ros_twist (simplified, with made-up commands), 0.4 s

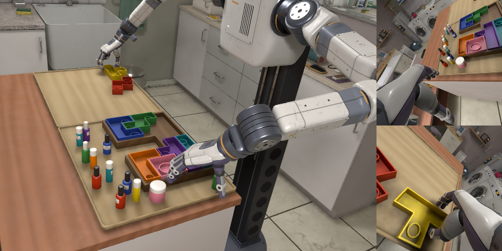R 353 -704 40, 1 0 -100, 100 7 1, 59, tips 15 10 125, 24 84 125, 7 84 125, -10 41 66, -21 39 60. L 479 420 199, 0 0 -100, -57 82 0, 96, tips 15 12 123, 21 -106 124, 4 -106 125, -13 -107 122, -28 -104 102. Base. Camera 854 953 715, -45 -74 -49, -88 46 12

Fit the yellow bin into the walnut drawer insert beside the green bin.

right_twist: {linear: {x: 0.000, y: 0.000, z: 0.000}, angular: {x: 0.00, y: 0.00, z: 0.00}}
right_gripper: {position: 0.043}
right_thumb: {thumb_x: 0.000, thumb_y: 0.013, thumb_z: 0.000}
right_index: {index_x: 0.000, index_y: -0.016, index_z: 0.000}
right_middle: {middle_x: -0.001, middle_y: -0.016, middle_z: 0.000}
right_ring: {ring_x: 0.000, ring_y: 0.000, ring_z: 0.000}
right_little: {little_x: 0.000, little_y: 0.000, little_z: 0.000}
left_twist: {linear: {x: 0.000, y: 0.000, z: 0.000}, angular: {x: 0.00, y: 0.00, z: 0.00}}
left_gripper: {position: 0.096}
left_thumb: {thumb_x: 0.000, thumb_y: 0.000, thumb_z: 0.000}
left_index: {index_x: 0.000, index_y: 0.000, index_z: 0.000}
left_middle: {middle_x: 0.000, middle_y: 0.000, middle_z: 0.000}
left_ring: {ring_x: 0.000, ring_y: 0.000, ring_z: 0.000}
left_little: {little_x: 0.000, little_y: 0.000, little_z: 0.000}
cmd_vel: {linear: {x: 0.000, y: 0.000}, angular: {z: 0.000}}
